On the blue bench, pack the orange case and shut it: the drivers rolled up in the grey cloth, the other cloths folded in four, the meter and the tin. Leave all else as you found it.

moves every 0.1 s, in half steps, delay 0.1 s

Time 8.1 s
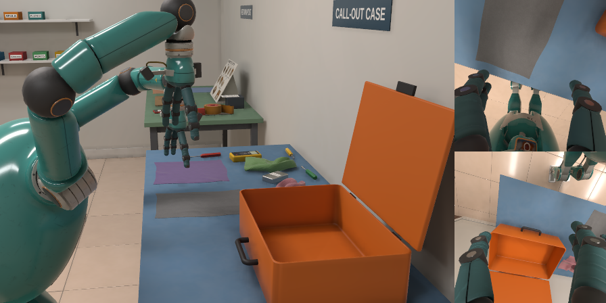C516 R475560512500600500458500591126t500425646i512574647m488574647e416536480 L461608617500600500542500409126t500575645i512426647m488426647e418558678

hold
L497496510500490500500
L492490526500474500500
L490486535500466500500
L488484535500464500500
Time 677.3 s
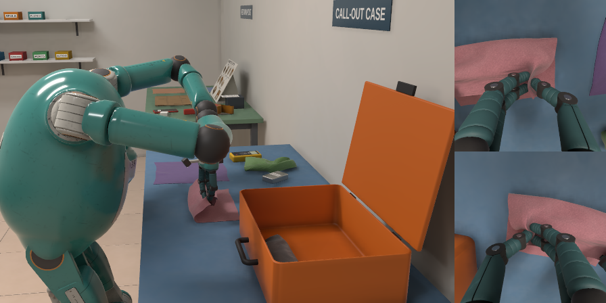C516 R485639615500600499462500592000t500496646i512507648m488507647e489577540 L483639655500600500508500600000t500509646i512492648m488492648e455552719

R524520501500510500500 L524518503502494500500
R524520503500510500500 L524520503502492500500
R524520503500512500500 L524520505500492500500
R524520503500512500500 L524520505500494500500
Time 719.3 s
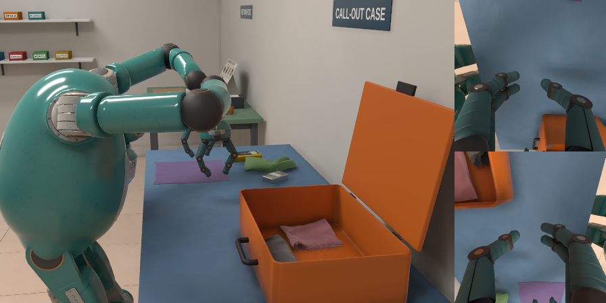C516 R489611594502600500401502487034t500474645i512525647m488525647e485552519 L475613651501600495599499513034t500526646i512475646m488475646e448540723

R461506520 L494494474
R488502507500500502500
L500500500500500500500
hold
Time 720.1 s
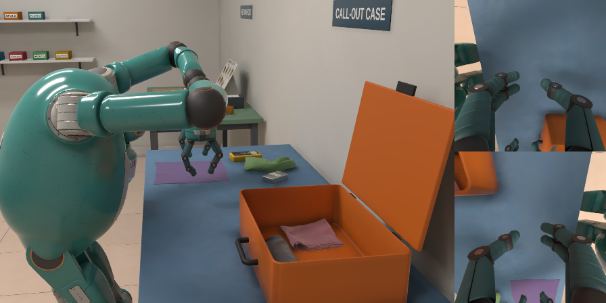C516 R480612599500600500401500487034t500474645i512525647m488525647e486552524 L474611646500600500599500513034t500526646i512475646m488475646e454539717

B500511500
B500514500
B500517500
B500520500
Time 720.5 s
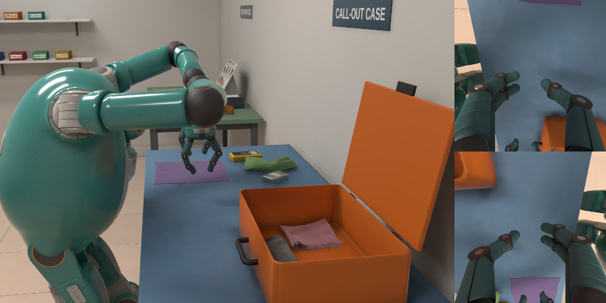C516 R479612604500600500401500487034t500474645i512525647m488525647e486552529 L473612651500600500599500513034t500526646i512475646m488475646e453539721

B500522500
B500525500
B500527500
B500529500
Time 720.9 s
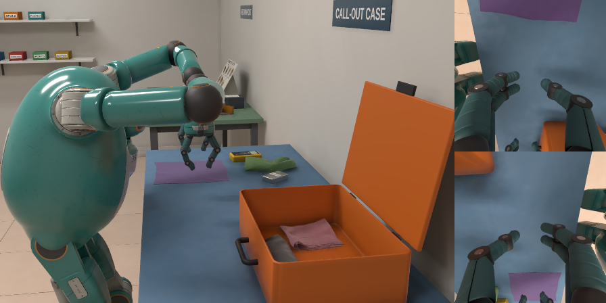C516 R478612614500600500401500487034t500474645i512525647m488525647e485552538 L472612661500600500599500513034t500526646i512475646m488475646e452539731

B500532501
B500534501
B500535500
B499536500
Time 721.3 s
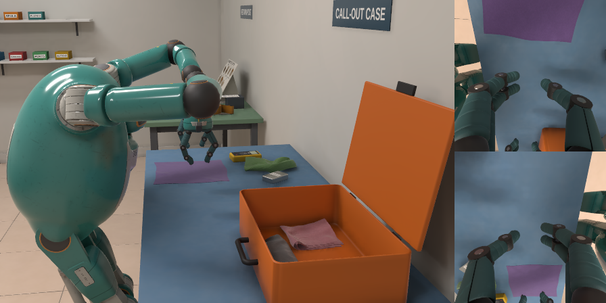C516 R476612629500600499401500487034t500474645i512525647m488525647e483552552 L470612676500600500599500513034t500526646i512475646m488475646e450539745

R500500498 B499537500
B500538500
B500538500
B500538500
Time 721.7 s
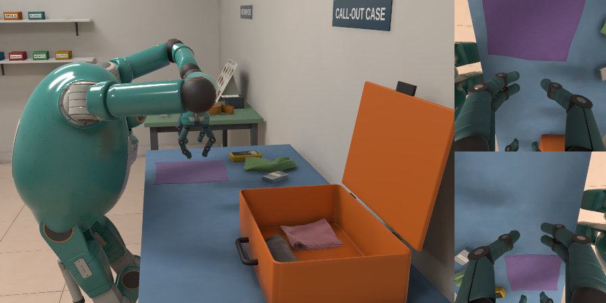C516 R474612645500600500401500487034t500474645i512525647m488525647e481552568 L467611692500600500599500513034t500526646i512475646m488475646e448539761

B500539500
B500539501
B500538501
B500537500
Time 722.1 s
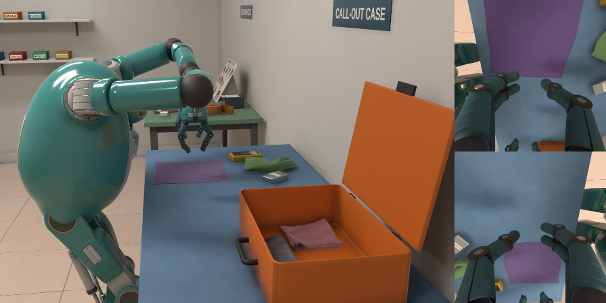C516 R472612662500600499401500486034t500474645i512525647m488525647e478552585 L465612709500600500599500514034t500526646i512475646m488475646e446539778

B500536500
B500535500
B500533500
B500531500
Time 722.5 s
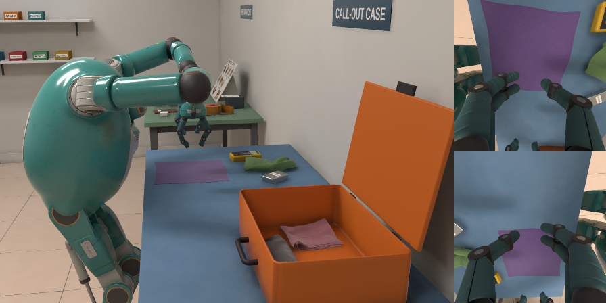C516 R470612678500600499401500486034t500474645i512525647m488525647e476552601 L463612725500600500599500514034t500526646i512475646m488475646e443539794

B500529500
B500528500
B499525500
B499522500
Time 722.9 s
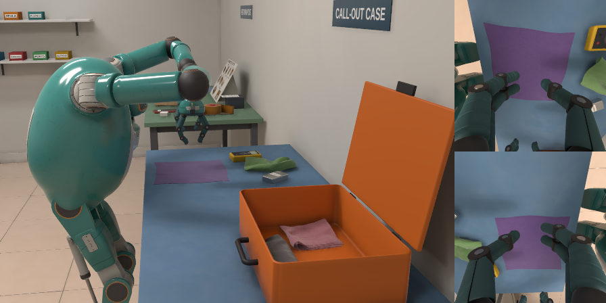C516 R468612690500600499401500486034t500474645i512525647m488525647e475552614 L462612738500600500599500514034t500526646i512475646m488475646e442539807

B500520501
B500517501
B500514500
B500511500
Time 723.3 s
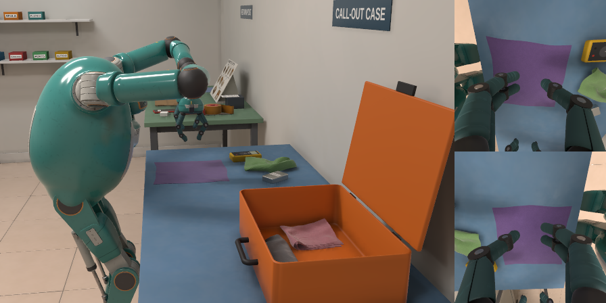C516 R467612699500600499401500486034t500474645i512525647m488525647e473552623 L460612746500600499599500514034t500526646i512475646m488475646e440539816

B500508500
B500505500
hold
hold
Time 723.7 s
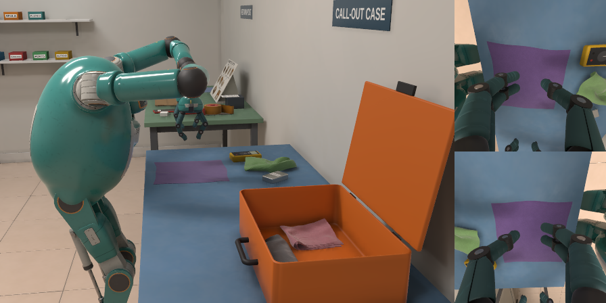C516 R466612702500600499401500486034t500474645i512525647m488525647e473552627 L460612749500600499599500514034t500526646i512475646m488475646e440539820

R500504498t500499500i500501500m500501500 L500504498t500501500i500499500m500499500
R498530500t500497500i500503500m500503500 L498528500t500503500i500497500m500497500
R496556502 L498556502
R496568502 L500568502
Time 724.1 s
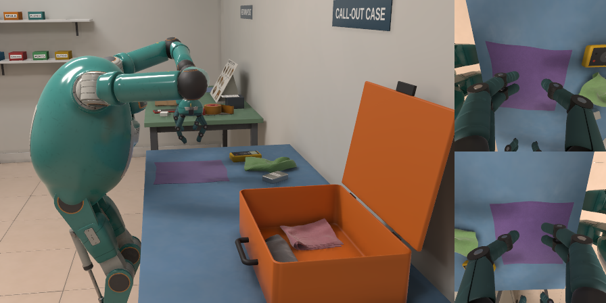C516 R466616702500600499401500486037t500472645i512526647m488527647e473554627 L460616749500600500599500514037t500528646i512473646m488474646e440540820

R498568502 L498568500
R496568502 L498568502
R496568502 L498568502
R498568500 L498566502e511534491
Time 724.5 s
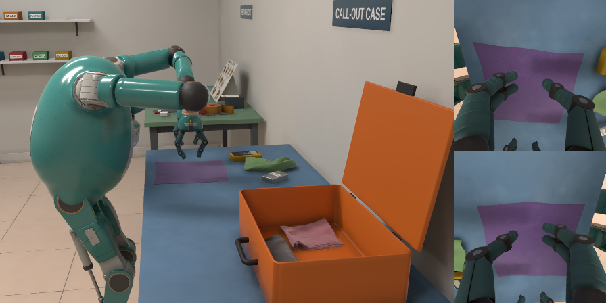C516 R465631702500600499401500486040t500471645i512528647m488528647e474563628 L459631749500600500599500514040t500529646i512472646m488472646e443549819

R498566500 L498564500
R498554500 L498554500
R498542502 L498542500502502500500
R500534500 L500534500
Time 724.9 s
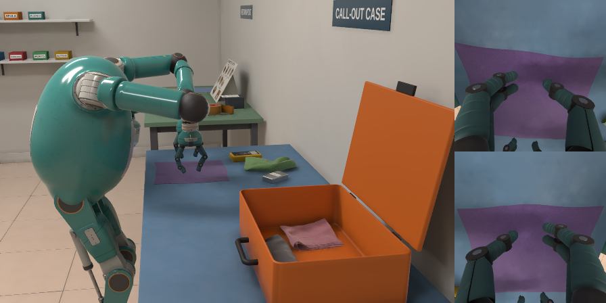C516 R465644702500600500401500486040t500471645i512528647m488528647e473572629 L459644749500600500599500513040t500529646i512472646m488472646e445557818

R500532498 L502532500500500500500
R500520500 L500520500
hold
R500500500
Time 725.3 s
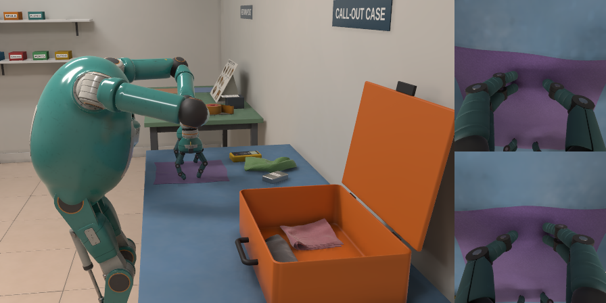C516 R465650702500600500401500486040t500471645i512528647m488528647e473576629 L459649749500600500599500513040t500529646i512472646m488472646e446562817

Re502494500
hold
hold
L500500500
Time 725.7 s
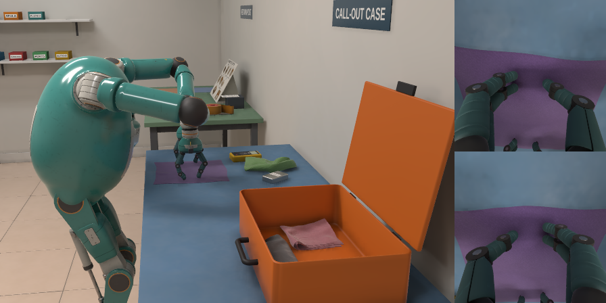C516 R465650702500600500401500486040t500471645i512528647m488528647e473575629 L459649749500600500599500513040t500529646i512472646m488472646e446562817

R500502500 L500502500
R500504500 L500506500
R500506500 L500506500
R500506500 L500506500
R500506500 L500506500
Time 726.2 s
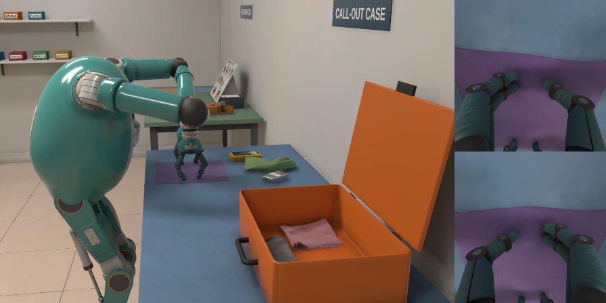C516 R465651702500600500401500486040t500471645i512528647m488528647e473575629 L459650749500600500599500513040t500529646i512472646m488472646e446562817

L500506500
L500506500
hold
Lm500499501
Ri500501500 Li500499501
Rm500501501
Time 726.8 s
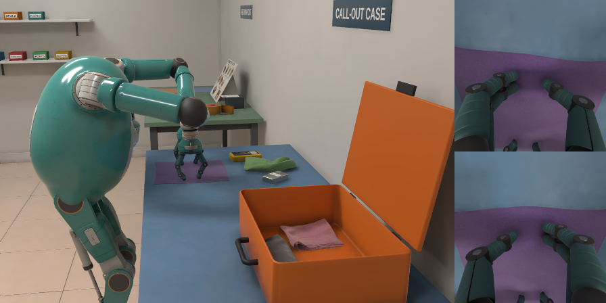C516 R464651702499600500401499486039t500471645i512528646m488528646e473576629 L459651749499600500599501513039t500529646i512472646m488473646e446563817

Lm500498501
Ri500501501 Li500499501
R500504500500502498500
Ri500501501
Rm500501501 Li500499501
Rt500504500i500497500m500497501 Lt500496500i500503501m500503501
Rt500505500i500495500m500496500 Lt500495500i500504501m500504501
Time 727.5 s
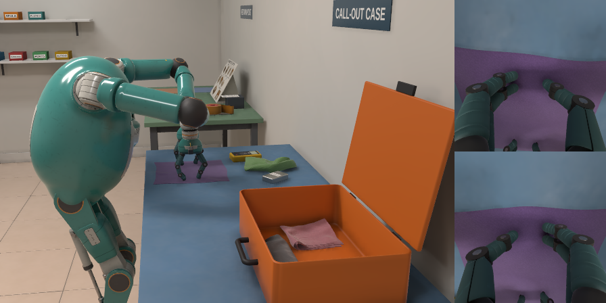C516 R464651702500600500401500487039t500471645i512527647m488527646e473576629 L459650749499600500599501513039t500529646i512472646m488473646e446563817

Rt500505500m500495500 Lt500495500i500505500m500505500
Rt500505500i500495500m500495500 L502504502t500495500i500505500m500505500
Rt500505500i500495500m500496500 Lt500495500i500505500m500505500
Rt500505500m500496500 Lt500495500i500505500m500505500
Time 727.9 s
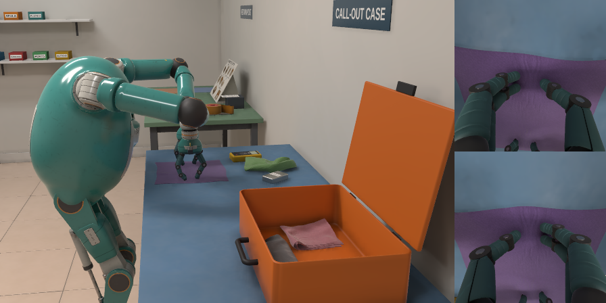C516 R464651702500600500401500487030t500477645i512523646m488523646e473576629 L459650749499600500599501513030t500524646i512476647m488477647e446563817

R502504500t500505500i500495500m500496500 Lt500495500i500505500m500505500
Rt500505500i500496500m500496500 Lt500495500i500505500m500505500
Rt500505500i500496500 L500506500t500495500i500504500m500504500
Rt500505500i500496500m500496500 Lt500495500i500504500m500504500
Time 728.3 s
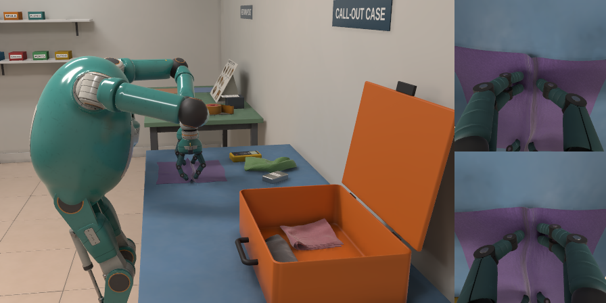C516 R464651702500600500401500487019t500482645i512518646m488519646e473576629 L459650749500600500599500513018t500518646i512482646m488482646e446563817

Rt500505500i500496501m500497501 Lt500495500i500504501m500504501
R500506500t500505500i500496501m500497501 Lt500495500i500504501m500504501
Rt500505500i500496500m500496500 Lt500495500i500504501m500504501
Rt500505500i500495500m500496500 Lt500495500i500505500m500505500
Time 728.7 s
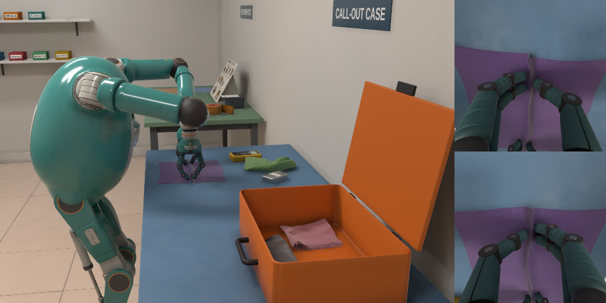C516 R464651702500600500401500487009t500488645i512513646m488515646e473576629 L459650749500600500599500513008t500512646i512487646m488487646e446563817

R502504500t500505500i500495500m500496500 Lt500495500i500505500m500505500
Rt500505500m500497501 L502504502t500495500i500505500m500505500
Rt500505500i500496500m500496500 Lt500499499i500505500m500505500
R500506500t500506499i500495500m500495500 Lt500499499i500506500m500502500
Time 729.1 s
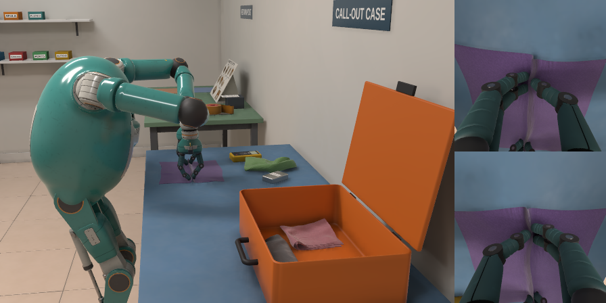C516 R464651702500600500401500487001t500492646i512509647m488511646e473576629 L459650749500600500599500513001t500509647i512490647m488491647e446562817

Rt500502499i500494500m500494500 Lt500492497i500505498m500505498
R500506498i500498499 Lt500483493i500509495m500510495
Rt500509497i500494498m500495498 Lt500476488i500514492m500516492
R502506500t500518492i500489495m500490495 Lt500475486i500516491m500517491
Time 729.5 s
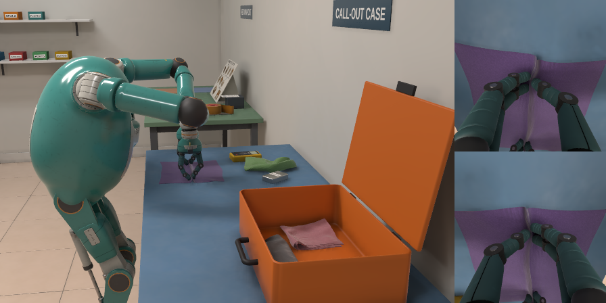C516 R464650702500600500401500487000t500491647i512508648m488509648e473576629 L459650749500600500599500513000t500509647i512492647m488492647e446562817

R502504500500500500500t500524487i500483492m500485492 Li500517492
Rt500525486i500481491m500483492
Lt500477487m500517492
Rm500483492
hold
R500506500 L498506502
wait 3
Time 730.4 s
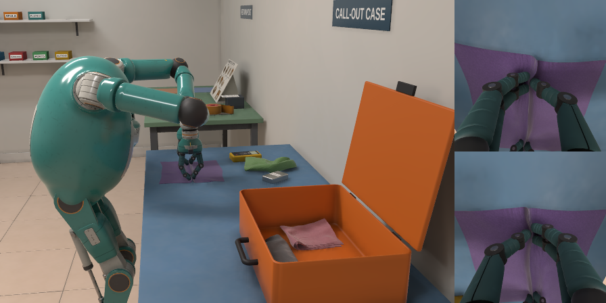C516 R465650702500600500401500487000t500493647i512509647m488509647e473576629 L459650749500600500599500513000t500508646i512492647m488492647e446563817

hold
hold
hold
R500504498
hold
hold
R500506500
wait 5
R500504500
hold
hold
R498492500 L498494502
R498480500 L498482502
R500472500 L498472500
R500474500 L498470500
